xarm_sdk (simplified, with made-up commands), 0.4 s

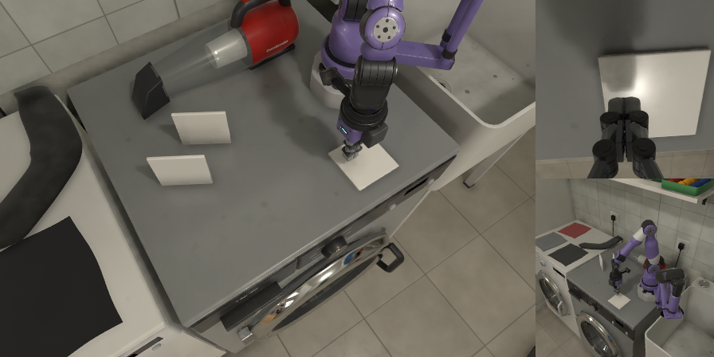R 196 29 39, -2 2 -100, -70 71 3, 0. Camera 573 -28 615, -45 -12 -88, -22 98 -2
arm.set_servo_cartesian([195.9, 28.9, 39.3, 178.2, -0.2, -135.3])
arm.set_gripper_position(0)

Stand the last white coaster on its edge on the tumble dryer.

arm.set_servo_cartesian([197.0, 28.9, 16.6, 178.2, -0.1, -134.8])
